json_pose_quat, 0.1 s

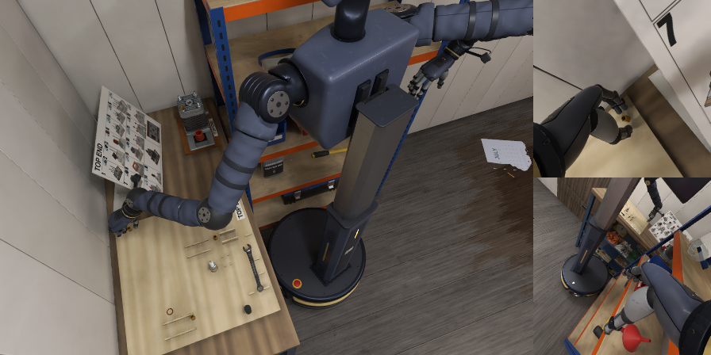R 17 -466 242, 0 0 -100, 13 99 0, 96, tips 15 -12 123, 21 106 124, 4 106 125, -13 107 122, -28 104 102. L 315 690 32, 0 0 -100, -43 -90 0, 30, tips 15 -24 124, 24 -70 125, 6 -69 125, -10 -40 66, -21 -39 60. Base. Camera -430 560 1135, 47 -30 -83, -59 -81 -4
{"right": {"position": [0.017, -0.466, 0.242], "rotation": [0.001, -0.066, -0.998, -0.002], "gripper": 0.096, "thumb": [0.015, -0.012, 0.123], "index": [0.021, 0.106, 0.124], "middle": [0.004, 0.106, 0.125], "ring": [-0.013, 0.107, 0.122], "little": [-0.028, 0.104, 0.102]}, "left": {"position": [0.315, 0.690, 0.032], "rotation": [0.001, 0.976, -0.219, 0.001], "gripper": 0.030, "thumb": [0.015, -0.024, 0.124], "index": [0.024, -0.070, 0.125], "middle": [0.006, -0.069, 0.125], "ring": [-0.010, -0.040, 0.066], "little": [-0.021, -0.039, 0.060]}, "base": [0.000, 0.000, 0.000]}

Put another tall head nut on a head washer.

{"right": {"position": [0.017, -0.467, 0.242]}, "left": {"position": [0.314, 0.690, 0.024], "rotation": [0.000, 0.976, -0.219, 0.003], "thumb": [0.015, -0.024, 0.125], "index": [0.024, -0.070, 0.126], "ring": [-0.010, -0.041, 0.065]}}
